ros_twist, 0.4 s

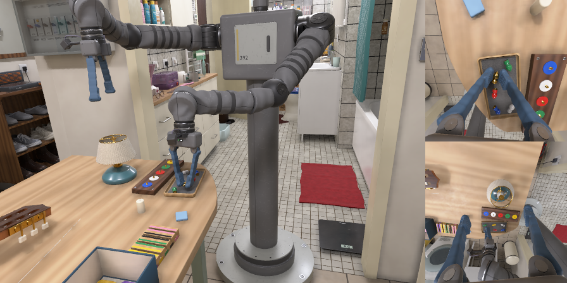R 644 -335 308, 0 0 -100, -91 -42 0, 124. L 634 -68 30, 14 -1 -99, -1 -100 1, 13. Camera 1359 396 453, -85 -42 -32, -42 90 -6

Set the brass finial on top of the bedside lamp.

right_twist: {linear: {x: 0.000, y: 0.000, z: 0.000}, angular: {x: 0.00, y: 0.00, z: 0.00}}
right_gripper: {position: 0.124}
left_twist: {linear: {x: -0.001, y: -0.042, z: 0.138}, angular: {x: -0.28, y: -0.22, z: -0.25}}
left_gripper: {position: 0.000}
